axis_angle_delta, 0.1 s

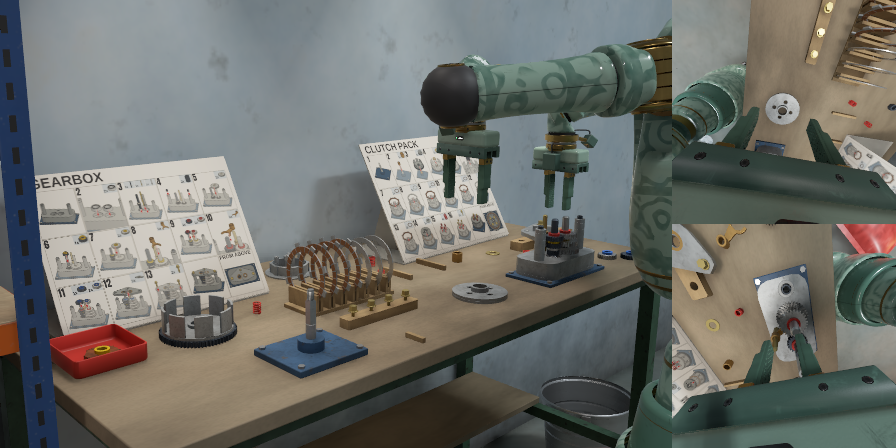R 388 -72 153, -1 1 -100, -100 2 1, 32. L 377 268 217, 1 0 -100, 100 -2 1, 67. Base. Camera -477 1364 466, 72 -65 -22, -67 -74 0

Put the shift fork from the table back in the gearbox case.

right position: 2.3 -5.5 -0.1; rotation: -0.03 0.01 -1.00 18.9
left position: 0.0 -0.1 0.0; rotation: 1.00 0.07 0.01 0.1
base: 0.0 0.0 0.0
